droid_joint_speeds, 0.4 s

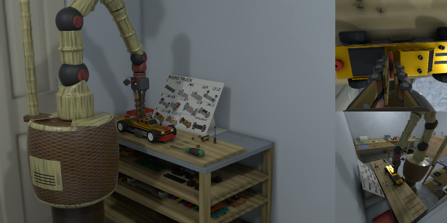R joints 12 -1 41 111 -4 30 12, 425 -90 132, -2 -4 -100, -34 -94 4, 6. Torso joints 251. Camera -1469 -1260 697, 85 46 -25, 47 -88 -1

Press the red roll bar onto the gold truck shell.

[0.00, 0.04, 0.03, -0.02, -0.01, -0.05, 0.01, 1.00, 0.000]
